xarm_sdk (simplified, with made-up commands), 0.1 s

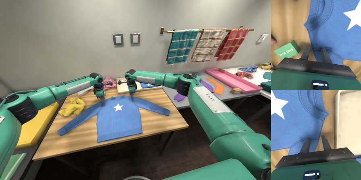R 721 -107 804, 1 -1 -100, 100 0 1, 40. L 724 136 803, 1 0 -100, -100 0 -1, 40. Base. Head -12 38. Camera 141 -18 1340, 76 -16 -62, -21 -98 0
right.set_servo_cartesian([721.4, -107.5, 803.6, 179.7, 0.4, 89.8])
right.set_gripper_position(309)
left.set_servo_cartesian([723.5, 135.8, 803.0, -179.6, -0.1, -90.0])
left.set_gripper_position(309)
base.move(0.0, 0.0, 0.0)
head.move(-11.9, 38.4)

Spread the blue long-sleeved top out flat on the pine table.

right.set_servo_cartesian([721.3, -108.1, 796.5, 179.7, 0.4, 89.8])
left.set_servo_cartesian([723.4, 135.1, 796.9, -179.6, -0.1, -90.0])
base.move(0.0, 0.1, 0.0)
